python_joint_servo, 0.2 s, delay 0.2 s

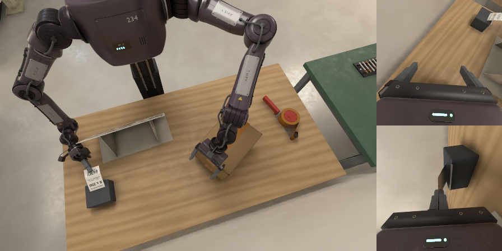R joints 9 54 -87 55 72 24 -1, 425 -399 118, 92 38 -10, -11 0 -99, 0. L joints 87 45 -112 85 -29 13 73, 604 129 254, 29 -54 -79, -88 -48 0, 109. Torso joints 917. Base. Camera 731 48 1069, -37 9 -92, 30 95 -3
right.servo_j([0.152, 0.947, -1.511, 0.955, 1.255, 0.423, -0.024])
right.gripper.move(0.000)
left.servo_j([1.521, 0.784, -1.960, 1.482, -0.515, 0.221, 1.282])
left.gripper.move(0.109)
torso.move(0.917)
base.move(0.000, 0.000, 0.000)

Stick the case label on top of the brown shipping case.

right.servo_j([0.486, 1.113, -1.684, 1.118, 1.000, 0.927, -0.105])
left.servo_j([1.521, 0.782, -1.960, 1.479, -0.515, 0.222, 1.282])
